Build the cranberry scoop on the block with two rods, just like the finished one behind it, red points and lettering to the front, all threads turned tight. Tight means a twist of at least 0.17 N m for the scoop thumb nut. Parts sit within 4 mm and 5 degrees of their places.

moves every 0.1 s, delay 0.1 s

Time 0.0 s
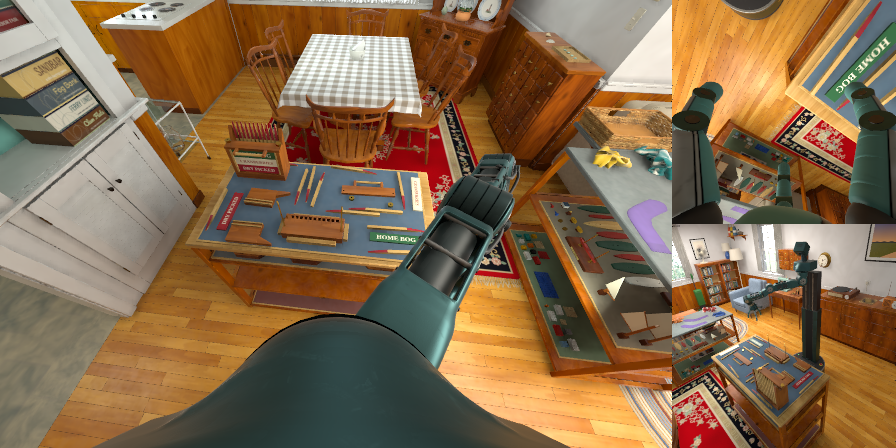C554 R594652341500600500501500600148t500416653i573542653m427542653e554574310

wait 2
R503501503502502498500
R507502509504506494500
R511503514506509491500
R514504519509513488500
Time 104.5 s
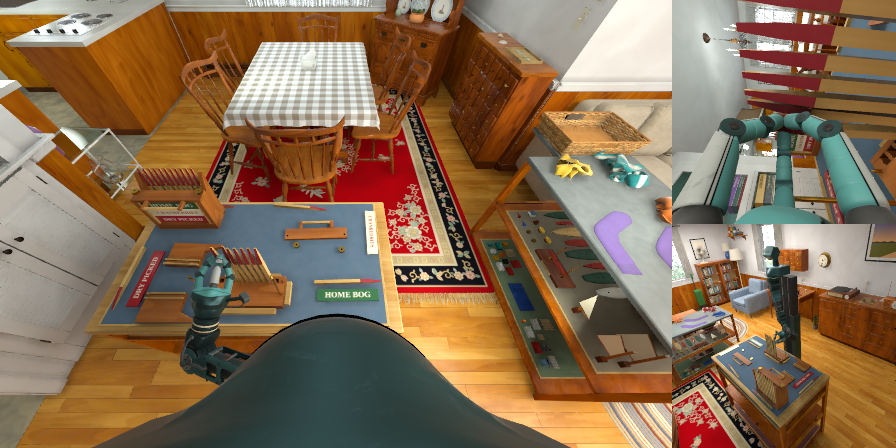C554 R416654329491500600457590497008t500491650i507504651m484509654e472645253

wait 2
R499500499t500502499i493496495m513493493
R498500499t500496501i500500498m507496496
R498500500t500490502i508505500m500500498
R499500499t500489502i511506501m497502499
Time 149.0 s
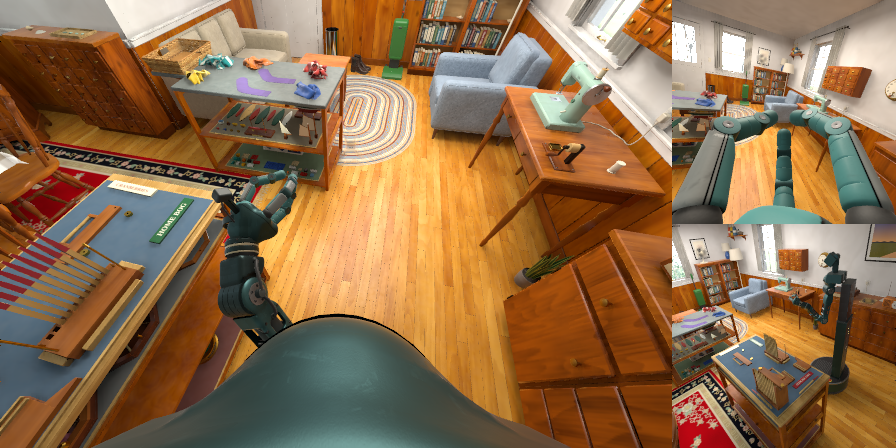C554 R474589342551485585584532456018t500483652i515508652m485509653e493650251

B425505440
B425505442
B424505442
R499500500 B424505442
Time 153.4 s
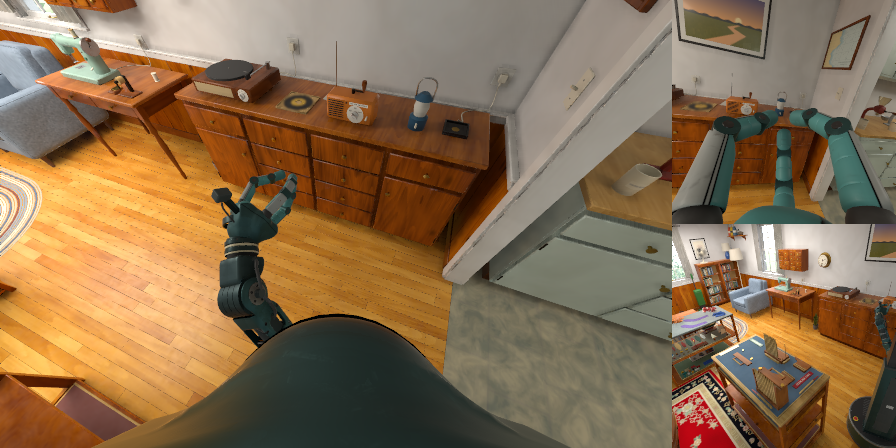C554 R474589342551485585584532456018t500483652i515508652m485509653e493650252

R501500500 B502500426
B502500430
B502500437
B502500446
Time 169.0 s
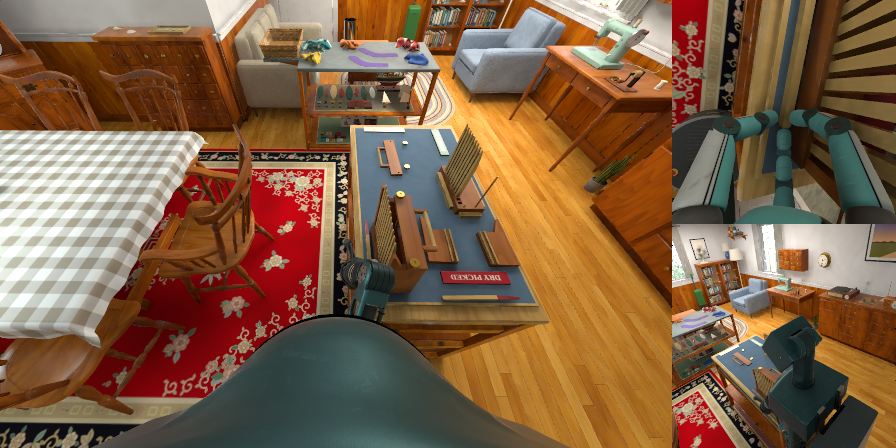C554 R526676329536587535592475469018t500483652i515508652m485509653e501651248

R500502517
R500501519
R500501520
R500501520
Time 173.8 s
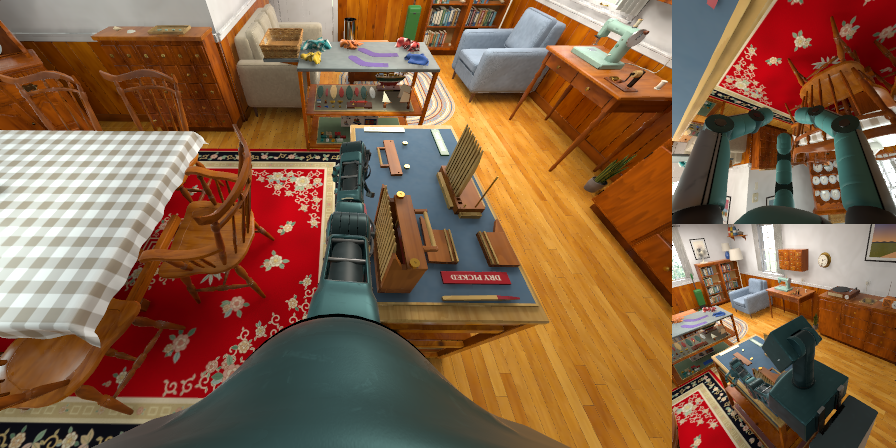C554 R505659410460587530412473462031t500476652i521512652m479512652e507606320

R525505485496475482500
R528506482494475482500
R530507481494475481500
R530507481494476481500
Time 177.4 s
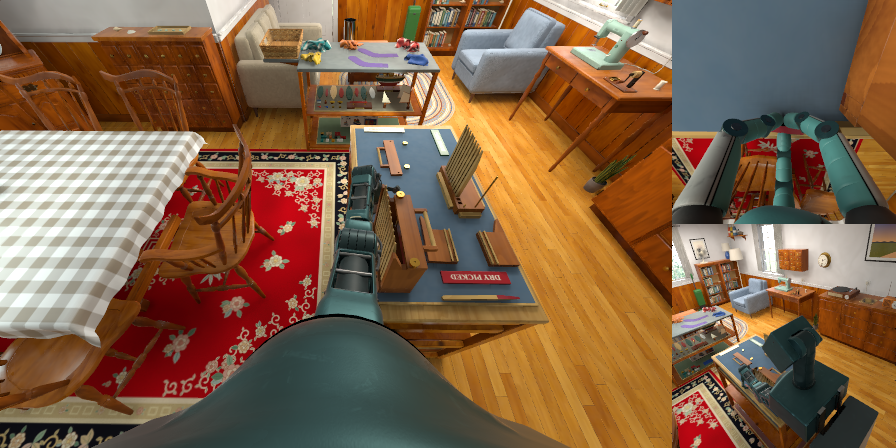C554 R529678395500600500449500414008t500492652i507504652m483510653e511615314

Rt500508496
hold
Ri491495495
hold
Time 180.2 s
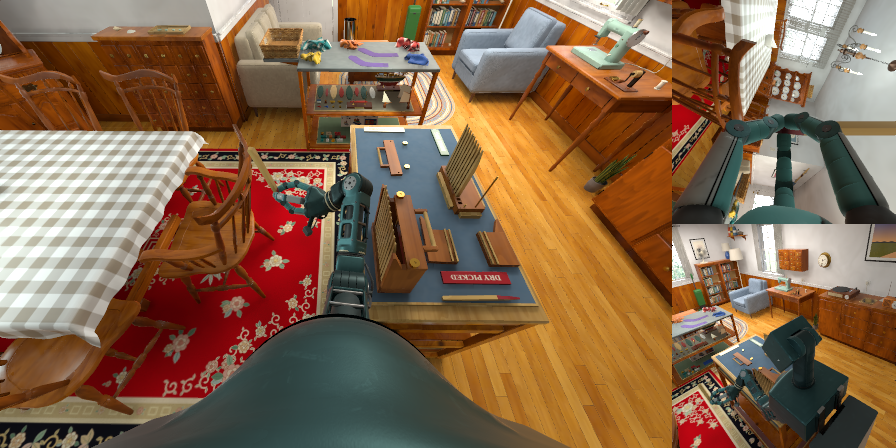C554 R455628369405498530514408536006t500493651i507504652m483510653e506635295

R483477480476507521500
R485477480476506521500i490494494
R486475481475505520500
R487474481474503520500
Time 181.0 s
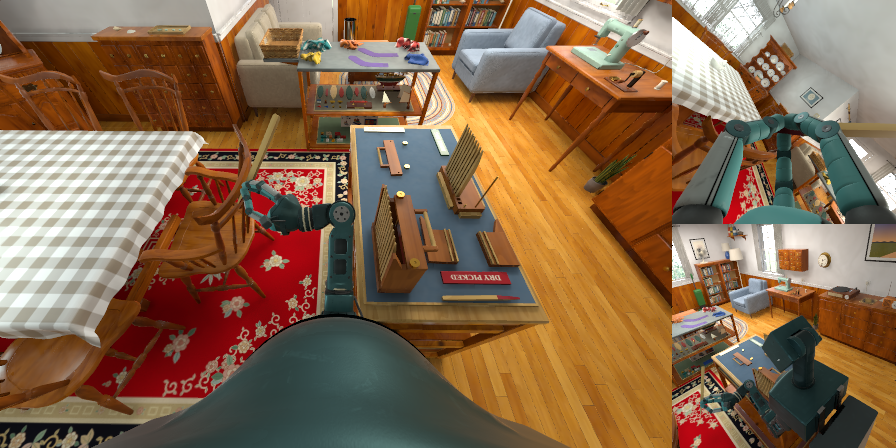C554 R444604352418479552556478580006t500493651i506504652m483510653e501645278

R495473482473496518500
R496473483474495518500
R498473483474493518500
R499474484474492517500
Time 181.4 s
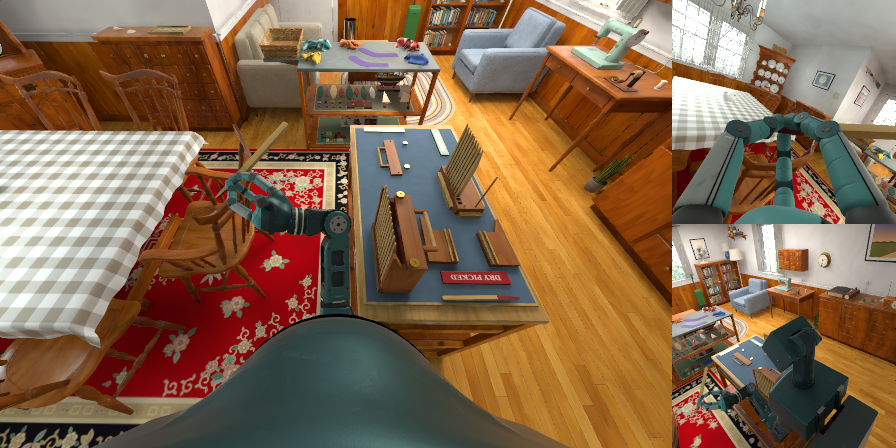C554 R443591344419479555549526583006t500493652i506504652m483510653e499647273

R500474484475491517500
R501474485475490517500
R502474485475490517500
R503475485476489518500
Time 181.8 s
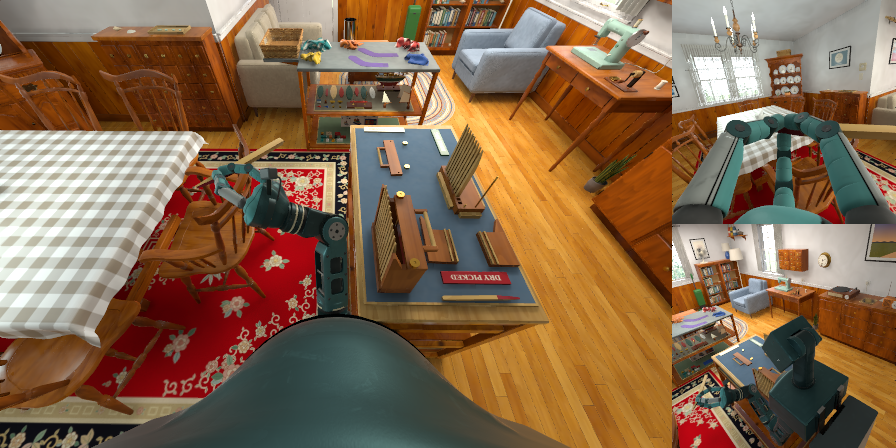C554 R443579338417479551527566570006t500493652i506504652m483510653e499647271

R504476485476488518500
R505476486477487518500
R506477487478487518500
R505480488479487517500
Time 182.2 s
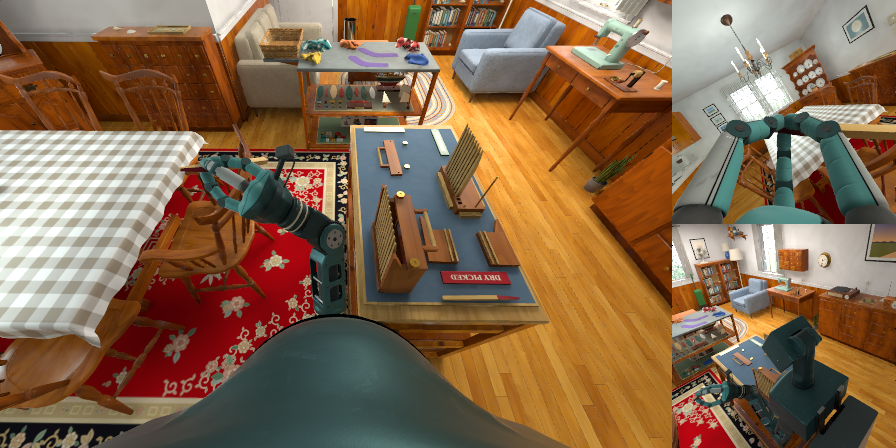C554 R445568331414473543494590544006t500493652i506504652m483510653e498648268

R505482490481488516500
R504486492486491512500
R503492494491494508500
R502497497495497505500
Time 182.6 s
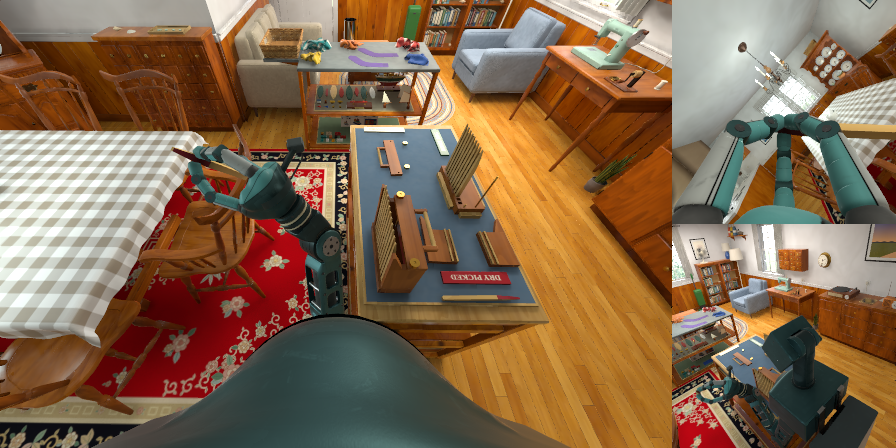C554 R447562327413467537473594521006t500493652i506504652m483510653e497648267

hold
hold
hold
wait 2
R500503501
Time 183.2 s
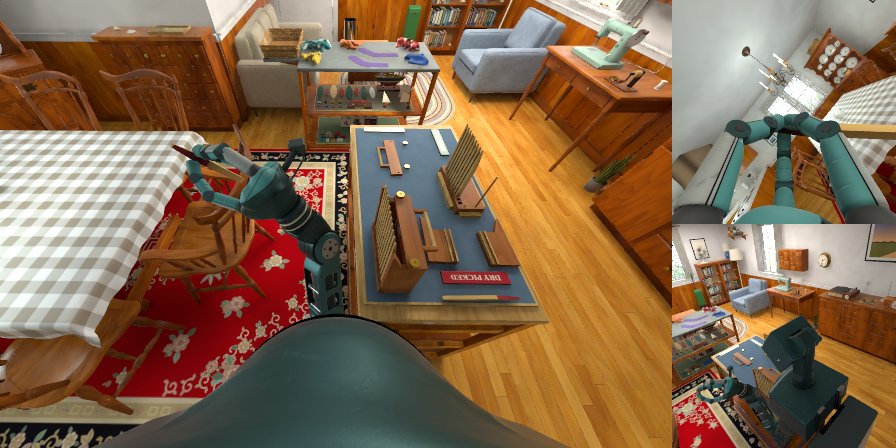C554 R447561327414466537471594519006t500493652i506504652m483510653e497649266

hold
hold
hold
B498500496
B494500485
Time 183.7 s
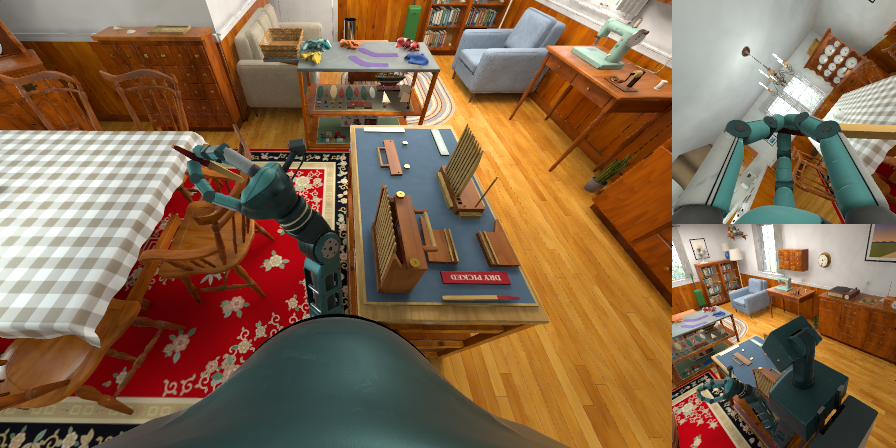C554 R447562327414466537471594519006t500493652i506504652m483510653e498649266

B487500469
B481501453
B476501441
B472502434
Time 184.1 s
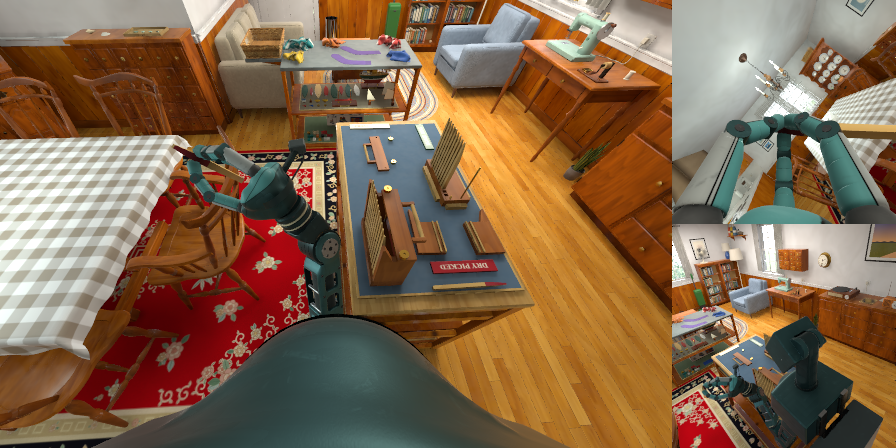C554 R447562327414466537471594519006t500493652i506504652m483510653e498649264

R501501499 B471502431
B471502432
B474502438
B477502447
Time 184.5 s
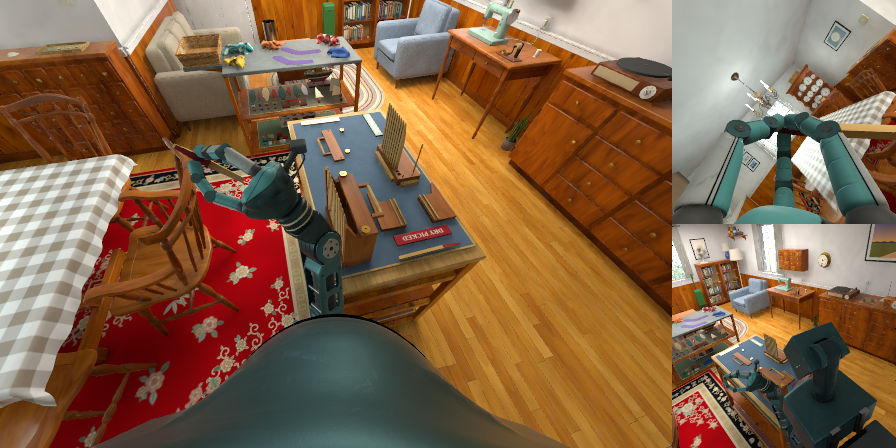C554 R447561328414465537471594520006t500493652i506504652m483510653e496649266

R492504506 B483501461
R489505508 B489501477
B496501490
R486507512 B500501493
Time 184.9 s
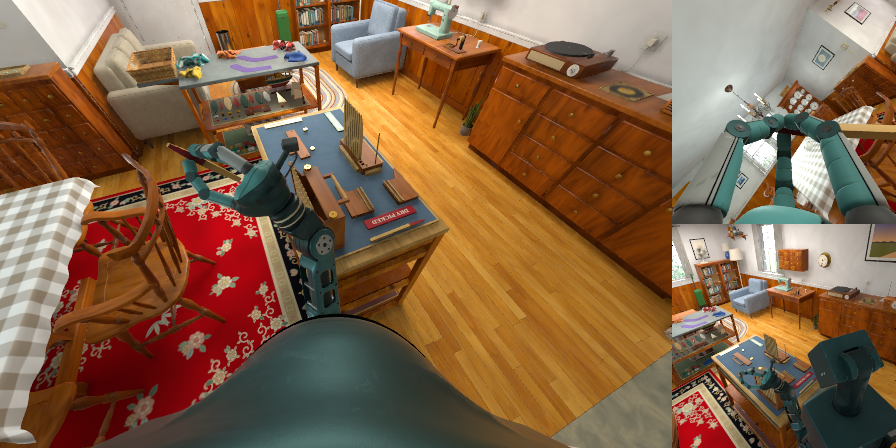C553 R441560332414465537470593520006t500493652i506504652m483510653e486648275

B502501488
B502501477
B502501467
R507501498 B502501459
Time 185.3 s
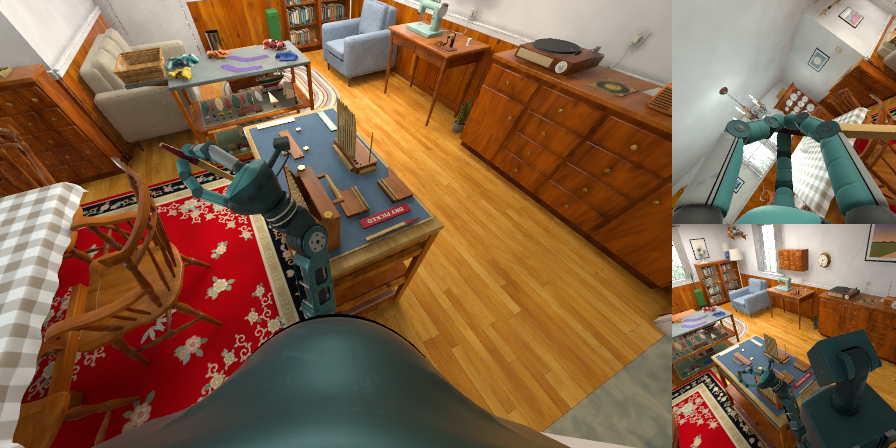C554 R440562331413467537472594519006t500493652i506504652m483510653e491648271

B503501453
B503501446
R514497495 B503501439
B503501433
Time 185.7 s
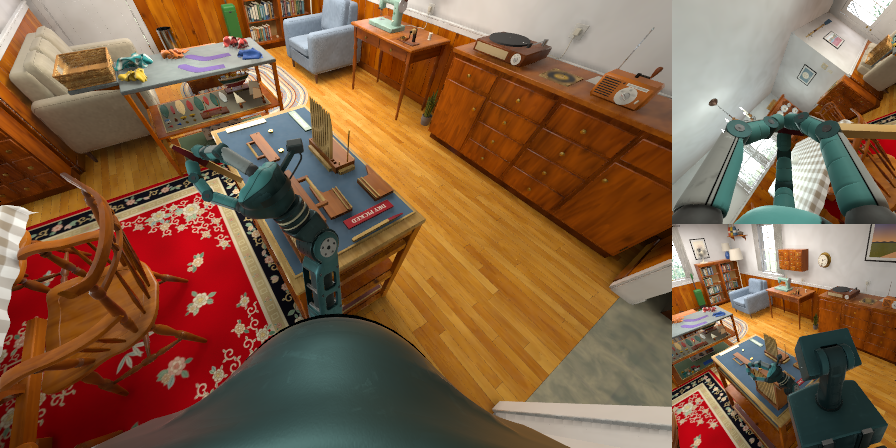C554 R447562327414466537472594519006t500493652i506504652m483510653e500649266

R501501499 B504501429
B504501424
B505501421
B505501419
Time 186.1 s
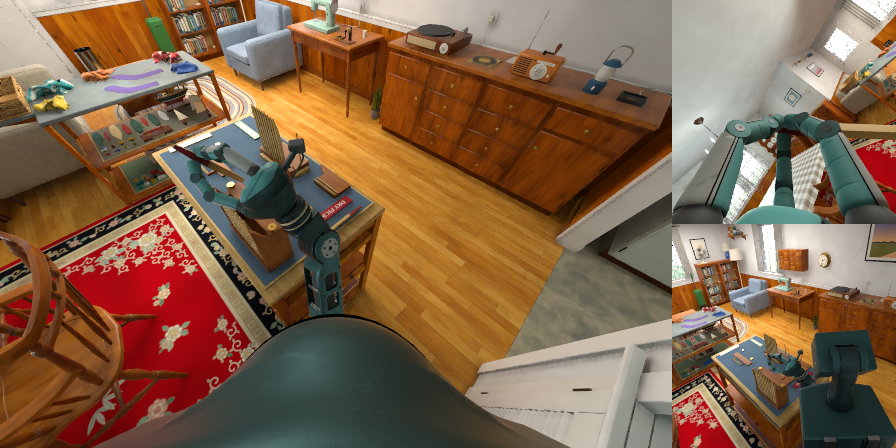C554 R446561329414465537471594520006t500493652i506504652m483510653e494649270

B506500418
B506500416
B505501416
B504501418
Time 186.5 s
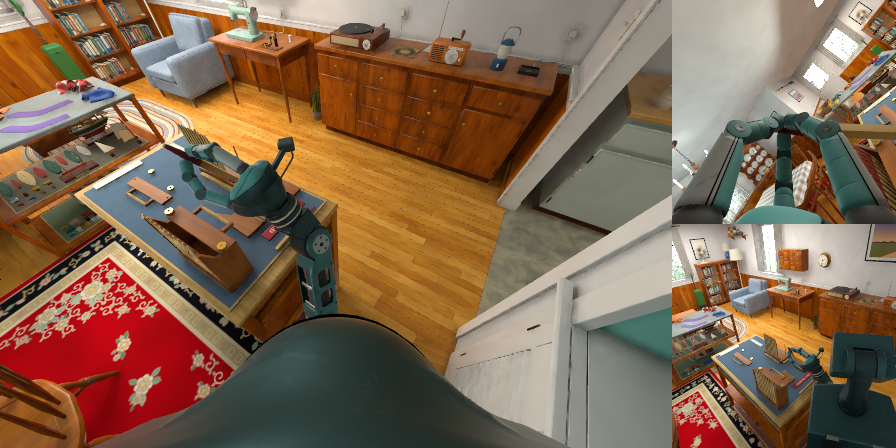C554 R440561330414465537471594519006t500493652i506504652m483510653e487648271

B503501421
B503501425
B504501428
B505501433
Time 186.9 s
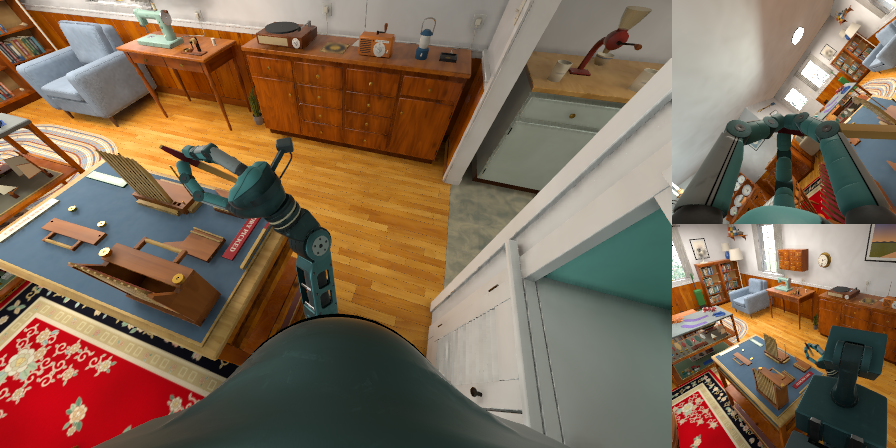C554 R445562327413467537472594519006t500493652i506504652m483510653e499648266

B505501439
B504501446
B504501454
B503501462
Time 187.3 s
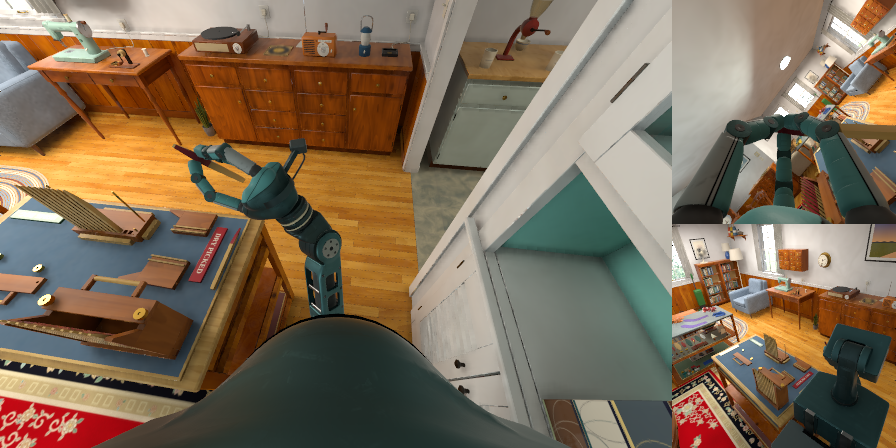C554 R448561327414465537471594519006t500493652i506504652m483510653e496649266

R493502499 B503501471
R499501499 B502501479
B502501489
hold
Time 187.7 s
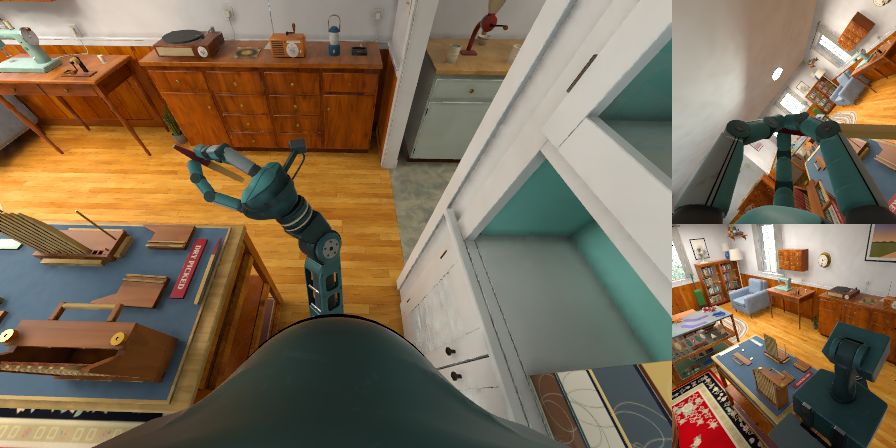C554 R447561327414466537471594519006t500493652i506504652m483510653e498649266

B504501501
R496502500 B509501501
B514501499
B519501495
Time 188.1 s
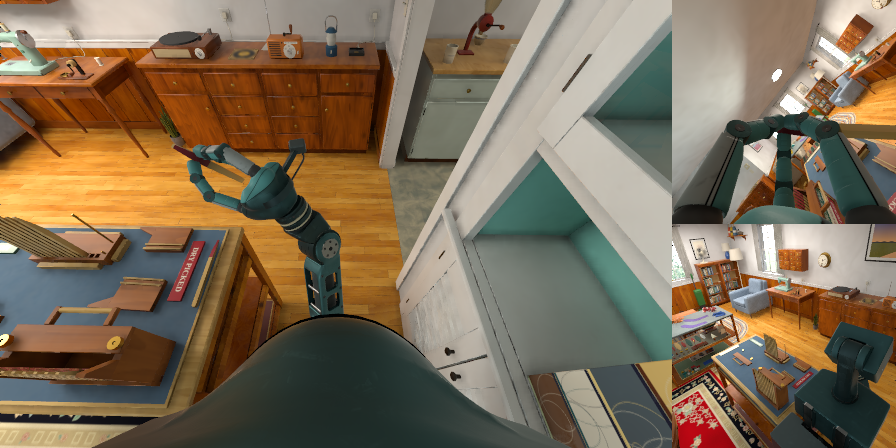C554 R447561327414466537471594520006t500493652i506504652m483510653e498649268

B524501493
B528501492
R498497490501499500500 B533500490
R498495483 B537500489
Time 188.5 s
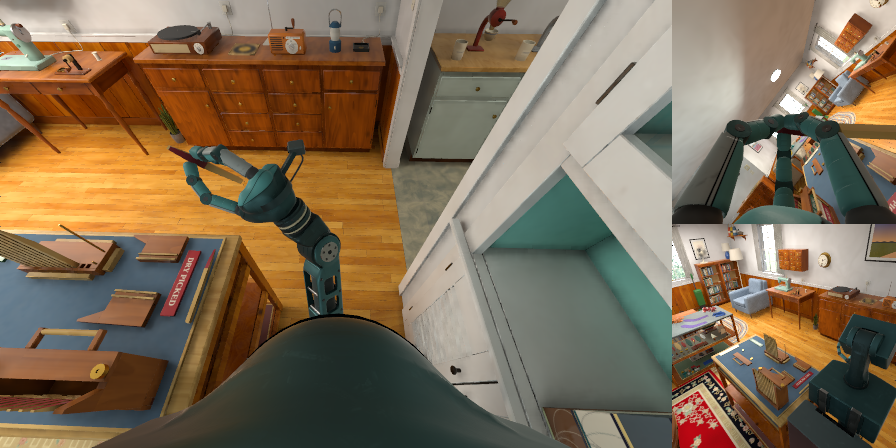C556 R447562323414466538471594518006t500493652i506504652m483510653e497648258

B541500489
B546499490
B551499490
B554499492
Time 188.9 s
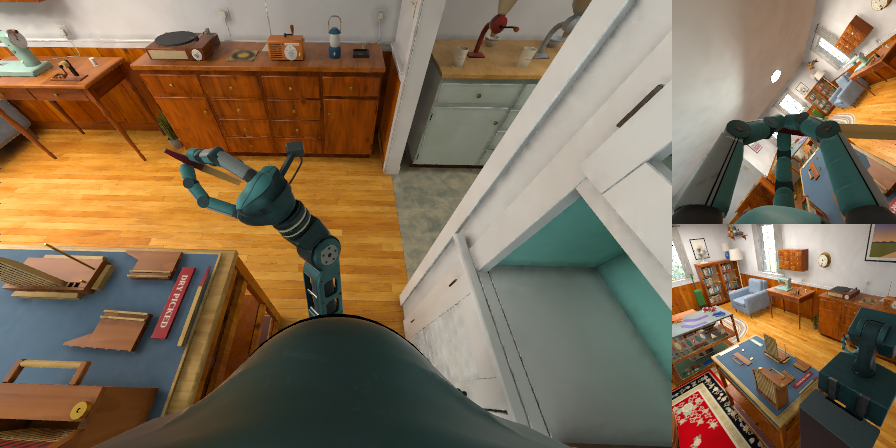C555 R447561322414466537471594519006t500493652i506504652m483510653e497648263

B557498493
B560498493
B563498495
B565498498
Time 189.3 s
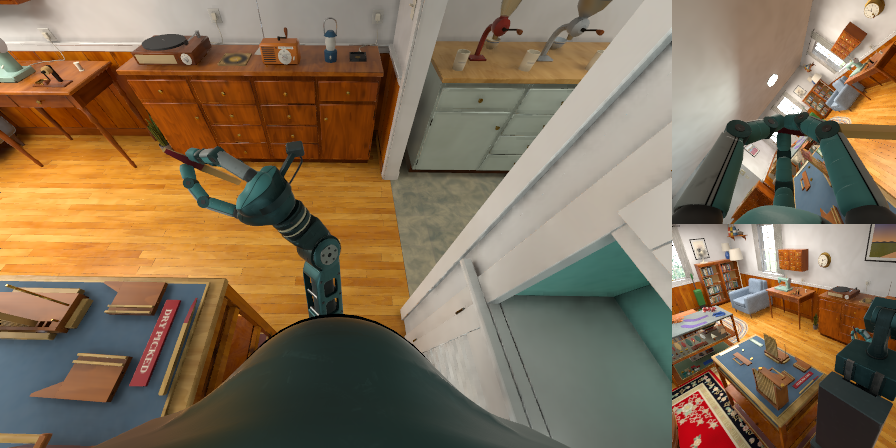C555 R447561322414466537471594519006t500493652i506504652m483510653e498648263

B568498499
B570498500
B572498501
B573499502
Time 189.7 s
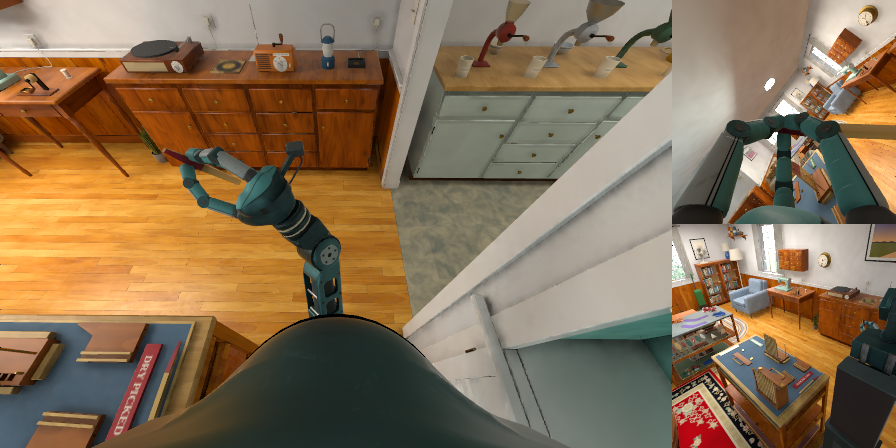C555 R447561322414466537471594519006t500493652i506504652m483510653e498648263

B574499503
B574499502
B575499502
B576499503
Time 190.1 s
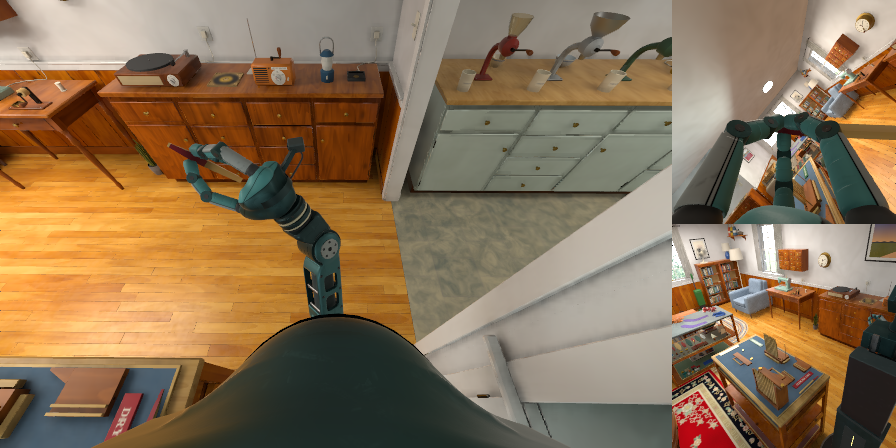C554 R447560327414465536471594520006t500493652i506504652m483510653e497647274

B575499503
B574500502
B572500502
B571500501
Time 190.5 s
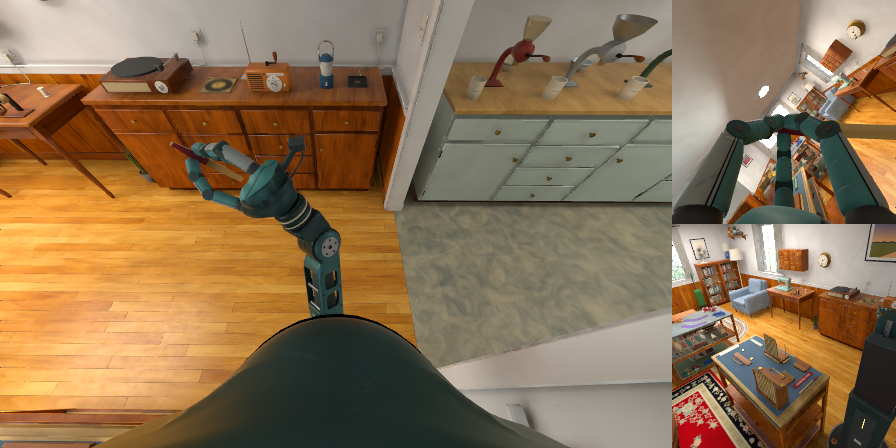C554 R447561327413466537471594519006t500493652i506504652m483510653e497647271

B570500500
B568500500
B565500500
B562500500
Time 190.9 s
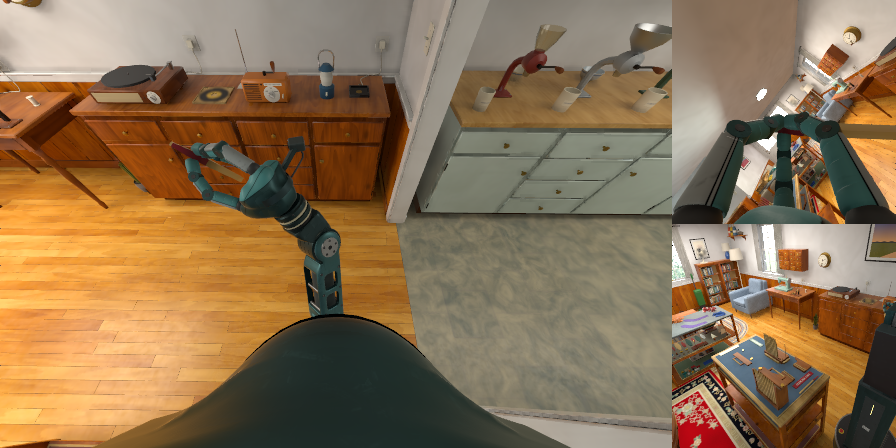C554 R447561327414466537471594519006t500493652i506504652m483510653e497647269

B560500500
B557500500
B553500500
B549500500
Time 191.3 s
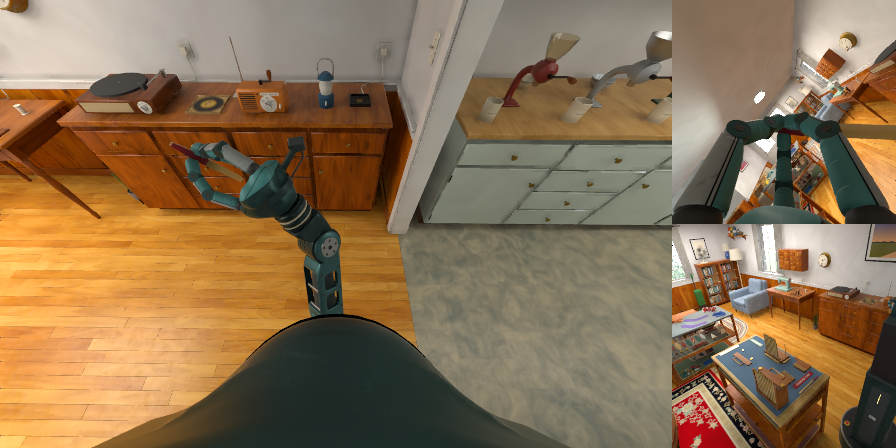C554 R447561327414466537471594519006t500493652i506504652m483510653e497647270

B545500500
B541500500
B537500500
B533500500
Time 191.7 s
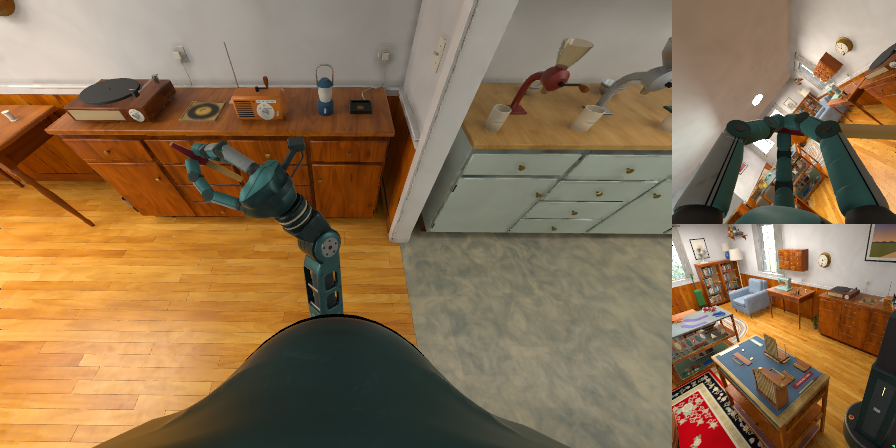C554 R447561327413466537471594519006t500493652i506504652m483510653e497647269

B528500500
B523500500
B518500500
B513500500
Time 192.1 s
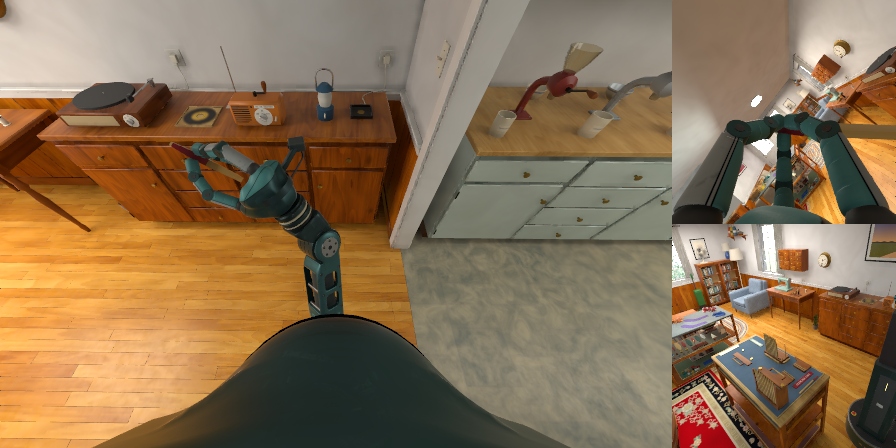C554 R447561327414466537471594519006t500493652i506504652m483510653e497647267

B508500500
hold
hold
hold
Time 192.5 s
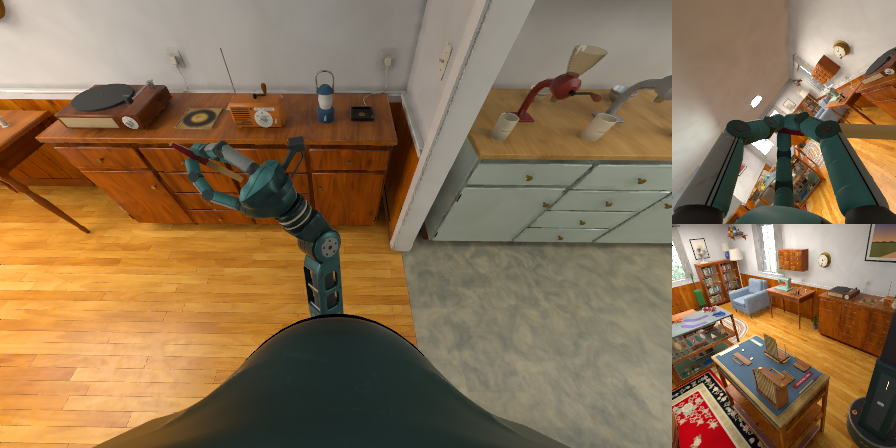C554 R447561327414466537471594519006t500493652i506504652m483510653e497647267

hold
hold
hold
B500500502
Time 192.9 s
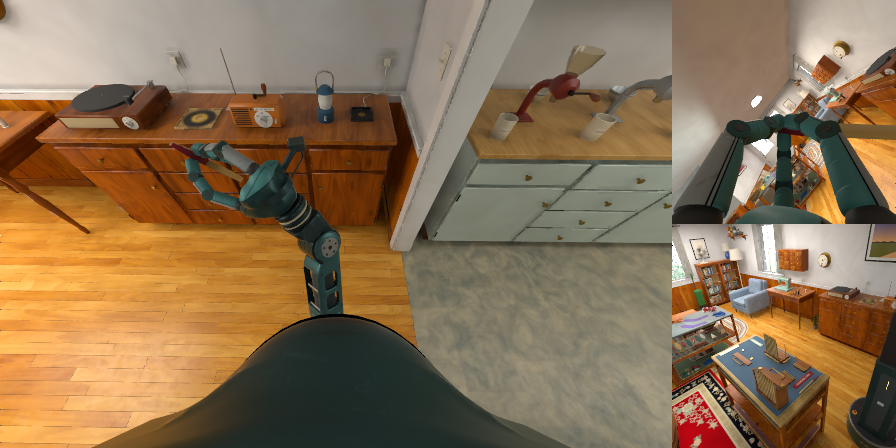C554 R447561327414466537471594519006t500493652i506504652m483510653e497647267

B500500506
B499500513
B499500520
B499500527
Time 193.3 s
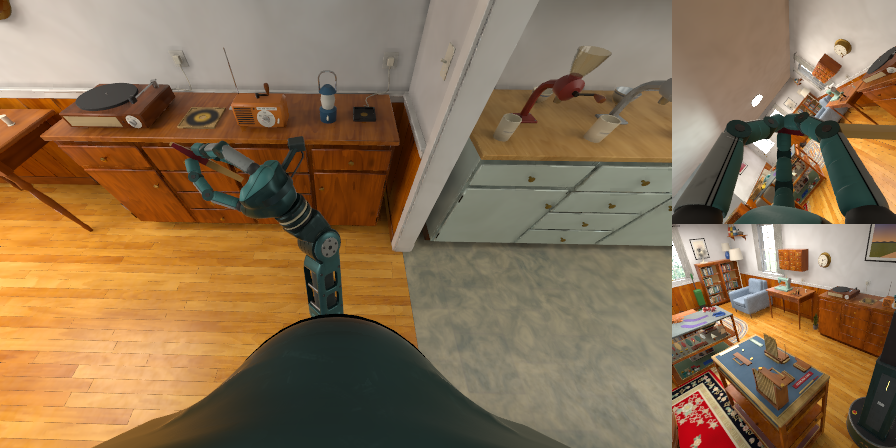C554 R447561327414466537471594519006t500493652i506504652m483510653e497647267

R499500500 B499500532
R499500500 B499500538
B498500544
B498500550
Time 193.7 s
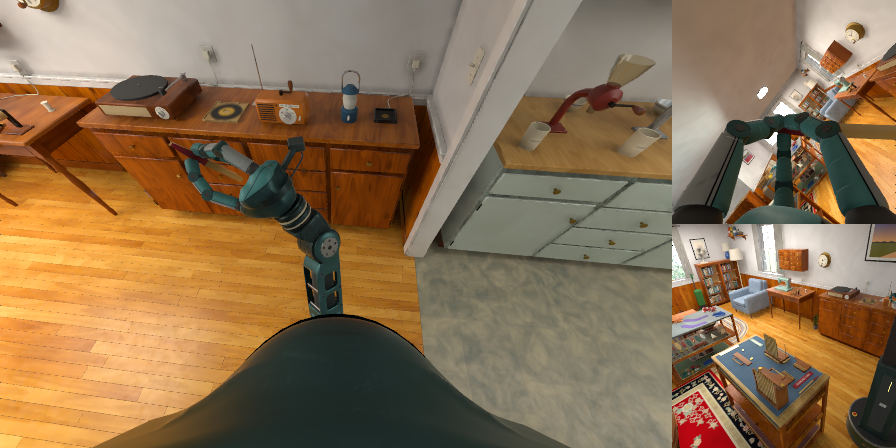C554 R447561327414466537471594519006t500493652i506504652m483510653e496647267

B498500556
B498500560
B497500565
B497500568
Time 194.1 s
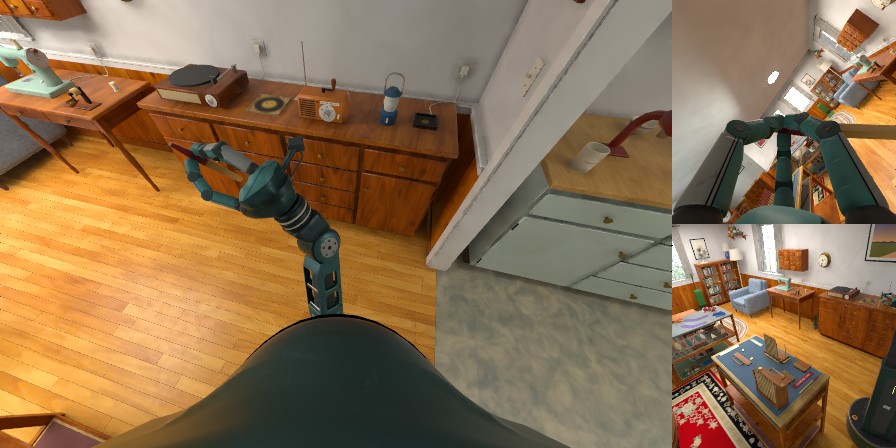C554 R447561327414466537471594519006t500493652i506504652m483510653e496647267

R499500499 B497500573
B497500576
B497500578
B497500580
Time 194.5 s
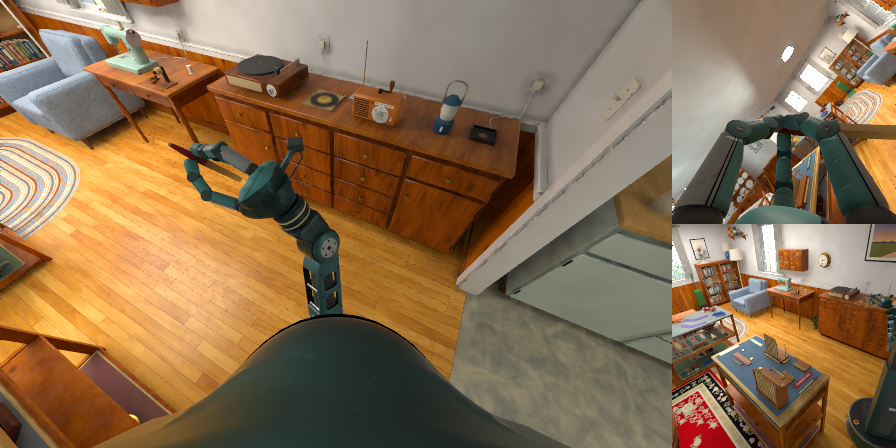C554 R447561327414466537471594519006t500493652i506504652m483510653e496647267

B497500583
B496500585
B496500585
B497500585
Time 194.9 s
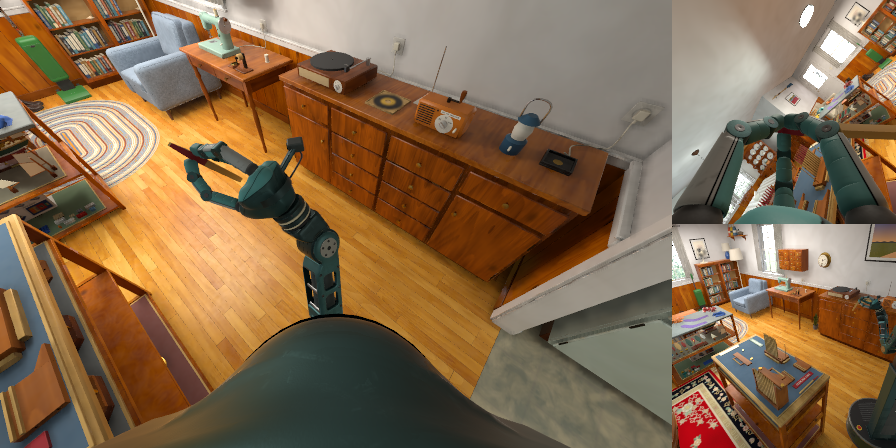C554 R447561327414466537471594519006t500493652i506504652m483510653e496647266

B497500585
B496500585
B496500583
B497500581
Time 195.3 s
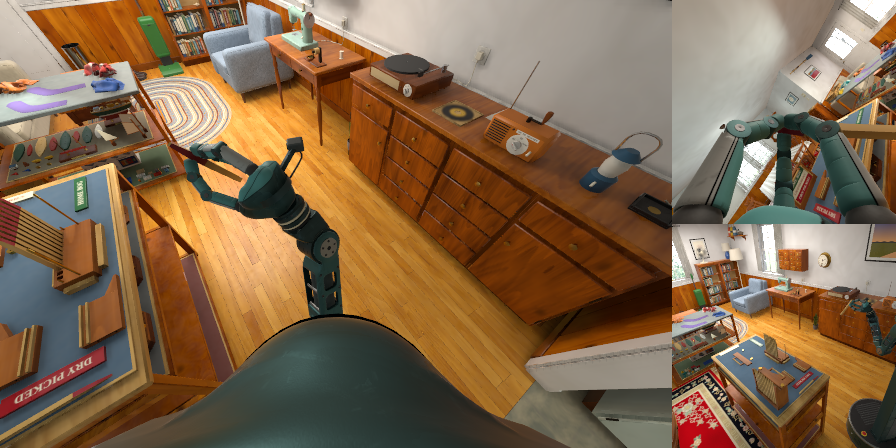C554 R447561327414466537471594519006t500493652i506504652m483510653e496647266

B497500579
B497500577
B497500573
B497500569
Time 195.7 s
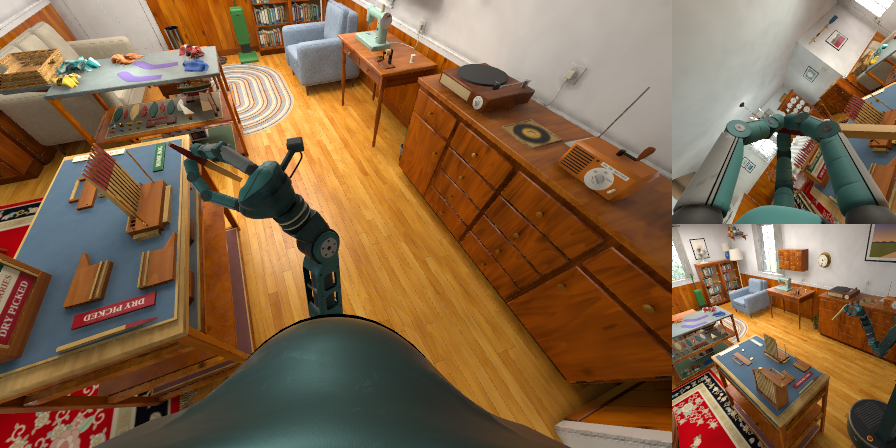C554 R447561327414466537471594519006t500493652i506504652m483510653e496647266

B497500564
B497500560
B498500555
R501500500 B498500550
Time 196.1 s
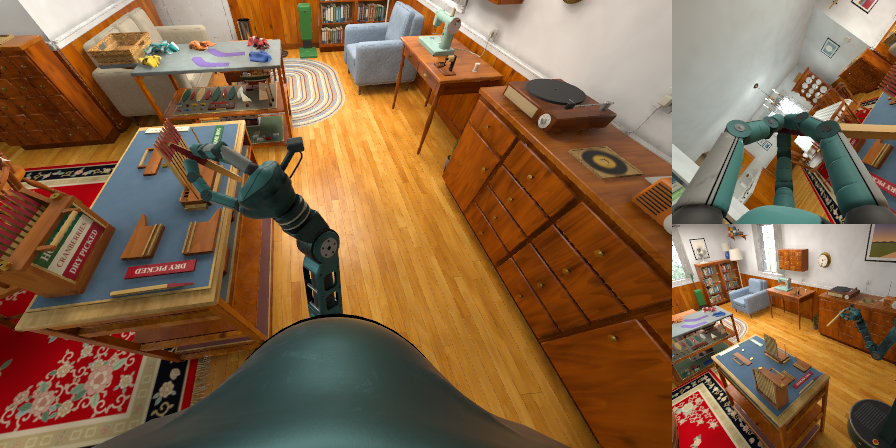C554 R447561327414466537471594519006t500493652i506504652m483510653e496647267

B498500544
B498500538
R501499500 B499500532
B499500525
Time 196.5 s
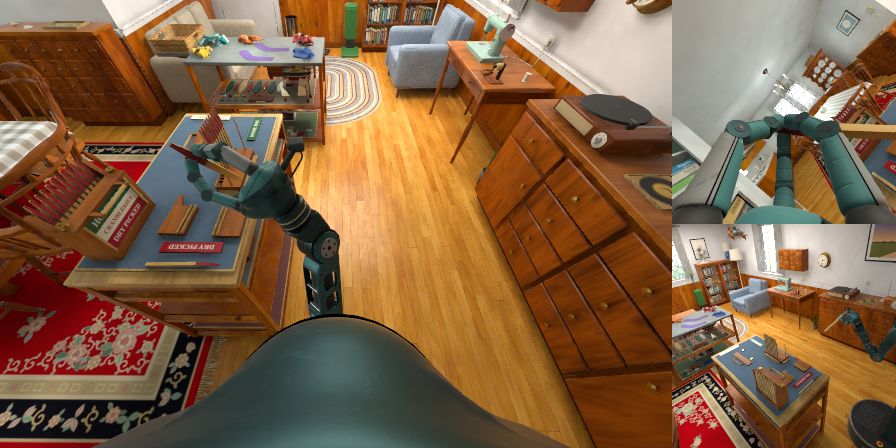C554 R447561327414466537471594519006t500493652i506504652m483510653e497647267

B499500519
B499500513
R501500500
B503500501
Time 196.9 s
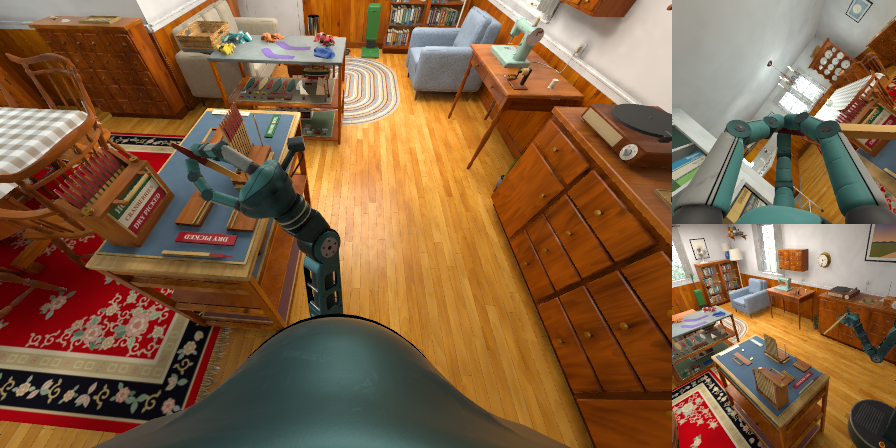C554 R447561327414466537471594519006t500493652i506504652m483510653e497647267

B510500499
B520500498
B530500497
B538500495
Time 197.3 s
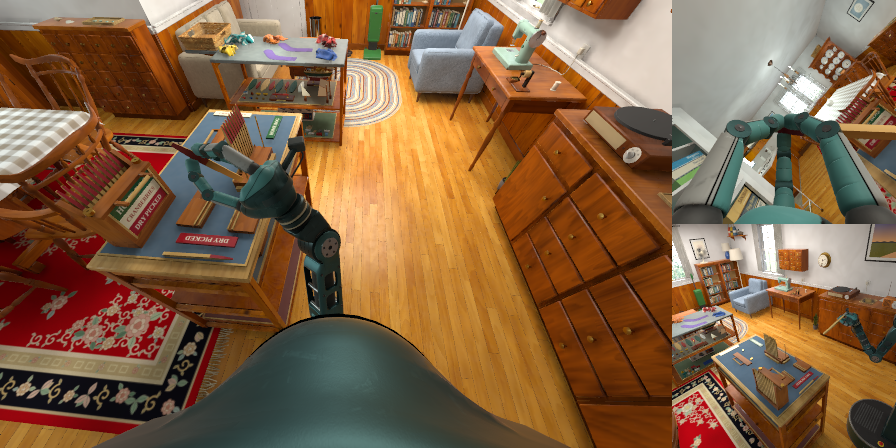C554 R447560327414466537471594520006t500493652i506504652m483510653e497647270

B546499495
B553499495
B558500496
B562500497
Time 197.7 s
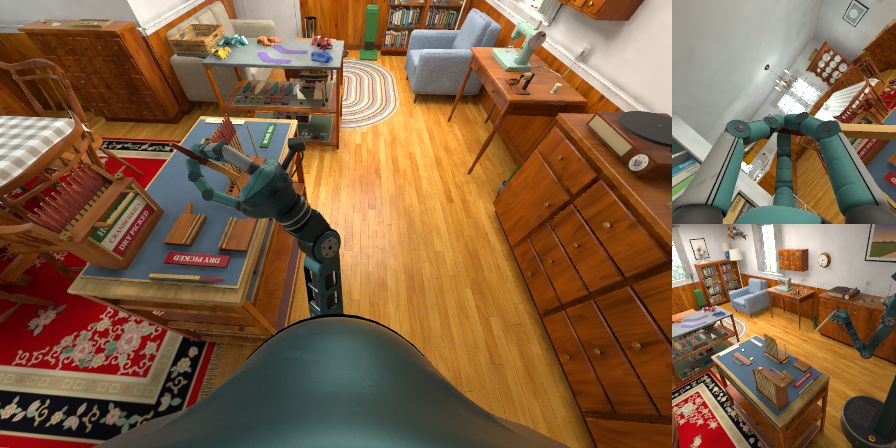C554 R447560327414466537471594519006t500493652i506504652m483510653e497647271

B566499495
B569499494
B570499496
B569500496
